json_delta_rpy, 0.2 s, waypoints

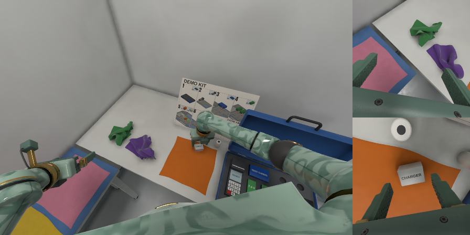R 421 -212 70, 1 -1 -100, -7 -100 1, 65. L 353 298 278, 67 0 -74, -1 -100 -1, 110. Base. Head -12 52. Camera 96 -15 748, 61 -12 -78, -20 -98 0

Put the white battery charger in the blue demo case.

{"right": {"position": {"x": -0.8, "y": 0.2, "z": -3.4}, "rotation": {"roll": 0.0, "pitch": -0.1, "yaw": 0.0}}, "left": {"position": {"x": -0.1, "y": 0.0, "z": 0.1}}, "base": {"forward": -0.1, "left": 0.0, "turn_left": 0.0}}
